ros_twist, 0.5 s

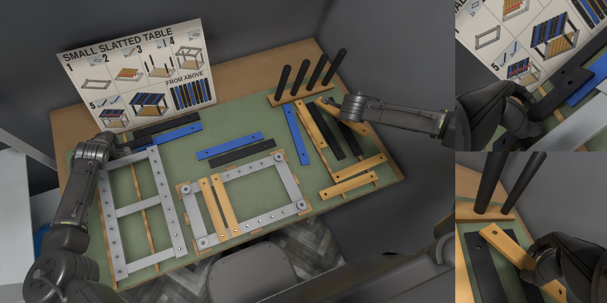R 498 -438 73, 0 -1 -100, 48 -88 1, 25, tips 13 23 104, 20 61 105, 5 61 105, -8 35 47, -18 35 43. L 655 318 45, 0 0 -100, -100 0 0, 35, tips 13 -15 104, 20 -63 105, 6 -63 105, -8 -35 48, -18 -35 43. Base. Camera 211 103 847, 35 -15 -92, -35 -94 2

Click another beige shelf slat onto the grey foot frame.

right_twist: {linear: {x: -0.061, y: 0.187, z: 0.036}, angular: {x: 0.00, y: 0.00, z: 1.15}}
right_gripper: {position: 0.010}
right_thumb: {thumb_x: 0.000, thumb_y: 0.000, thumb_z: 0.000}
right_index: {index_x: 0.000, index_y: 0.000, index_z: 0.000}
right_middle: {middle_x: 0.000, middle_y: 0.000, middle_z: 0.000}
right_ring: {ring_x: 0.000, ring_y: 0.000, ring_z: 0.000}
right_little: {little_x: 0.000, little_y: 0.000, little_z: 0.000}
left_twist: {linear: {x: 0.000, y: 0.000, z: 0.021}, angular: {x: 0.00, y: 0.00, z: 0.00}}
left_gripper: {position: 0.038}
left_thumb: {thumb_x: 0.000, thumb_y: 0.000, thumb_z: 0.000}
left_index: {index_x: 0.000, index_y: 0.000, index_z: 0.000}
left_middle: {middle_x: 0.000, middle_y: 0.000, middle_z: 0.000}
left_ring: {ring_x: -0.002, ring_y: -0.001, ring_z: 0.011}
left_little: {little_x: 0.001, little_y: 0.003, little_z: 0.007}
cmd_vel: {linear: {x: 0.000, y: 0.000}, angular: {z: 0.000}}
